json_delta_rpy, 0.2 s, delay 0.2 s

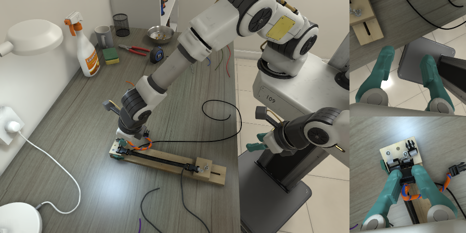R 573 -308 81, 20 -28 -94, -82 -58 0, 12. L 291 -40 147, 5 -50 -86, -100 -10 0, 36. Camera 675 82 641, -39 -51 -77, -81 59 2

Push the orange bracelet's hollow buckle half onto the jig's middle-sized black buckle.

{"right": {"position": {"x": 0.2, "y": -0.3, "z": -0.2}, "grip": 0.00}, "left": {"position": {"x": 0.2, "y": -0.3, "z": 0.0}}}
